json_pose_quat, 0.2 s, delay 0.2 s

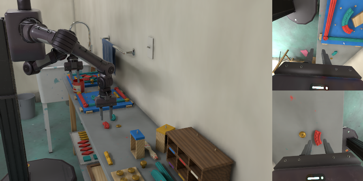R 403 -384 57, 0 0 -100, -100 6 0, 39. L 294 -70 182, -1 -41 -91, 100 -2 0, 28. Base. Camera 60 -1735 719, 34 88 -34, 93 -36 0
{"right": {"position": [0.403, -0.384, 0.057], "rotation": [0.001, -0.685, 0.729, 0.002], "gripper": 0.039}, "left": {"position": [0.294, -0.070, 0.182], "rotation": [0.144, 0.697, 0.687, -0.149], "gripper": 0.028}, "base": [0.000, 0.000, 0.000]}

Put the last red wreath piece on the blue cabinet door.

{"right": {"position": [0.403, -0.384, 0.050], "rotation": [0.000, -0.684, 0.729, 0.002]}}
